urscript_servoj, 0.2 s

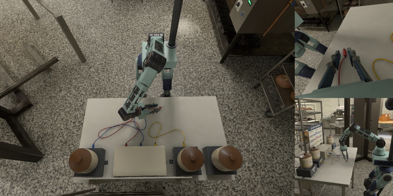R joints 1 59 -31 88 50 96 10, 439 -3 45, -38 71 -60, 88 47 0, 29. Torso joints 370. Base. Camera 883 -57 1092, -45 -1 -89, 1 100 -2
servoj([0.0108, 1.0263, -0.5343, 1.5414, 0.8753, 1.6783, 0.1694])
rq_move(202)
set_torso([0.370])
set_base([0.000, 0.000, 0.0000])

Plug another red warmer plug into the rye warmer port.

servoj([-0.0090, 1.0429, -0.5246, 1.5684, 0.8901, 1.6425, 0.1516])
